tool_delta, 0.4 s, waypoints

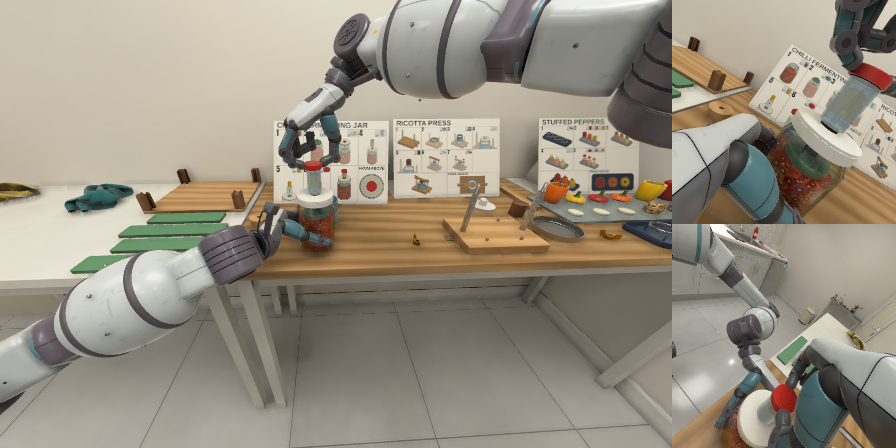R -55 164 506, 0 100 0, -94 0 -34, 20, tips 25 31 133, 25 85 135, 9 56 78. L -57 334 500, 77 47 43, 49 0 -87, 89, tips 22 0 155, 30 -109 155, 6 -110 155. Camera 380, 0 53 85, 100 0 0

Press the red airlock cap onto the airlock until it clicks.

R500500505500500500485t501511497i502489496m500500500 L500500500500500500485t503469501i499523498m500511499
